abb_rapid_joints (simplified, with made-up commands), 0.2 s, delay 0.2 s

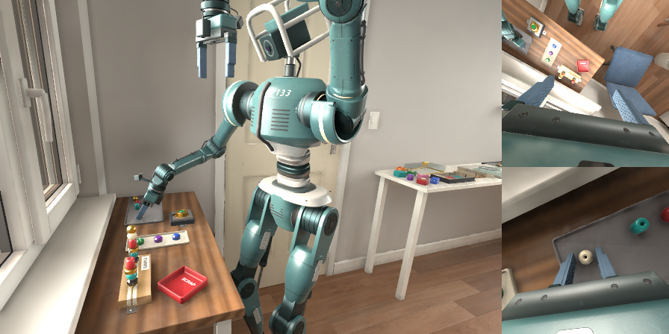R joints -12 45 -9 102 17 -60 -126, 403 -439 783, 44 -26 -86, -51 -86 -1, 37. L joints 143 18 -101 89 139 -99 70, 351 37 1335, 0 0 -100, 0 100 0, 110. Torso joints 471. Base. Camera 751 637 1287, -64 -72 -26, -75 65 4
T_ROB_R: MoveAbsJ [-12.0,45.2,-8.9,101.7,16.9,-59.9,-125.6], v10, fine, tool0;
T_ROB_R: g_MoveTo 37.3;
T_ROB_L: MoveAbsJ [142.6,18.3,-100.6,88.7,139.5,-98.6,69.6], v10, fine, tool0;
T_ROB_L: g_MoveTo 110.0;
Set_torso [471.4];
Set_base [0.0,0.0,0.0];

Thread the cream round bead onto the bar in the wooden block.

T_ROB_R: g_MoveTo 0.3;
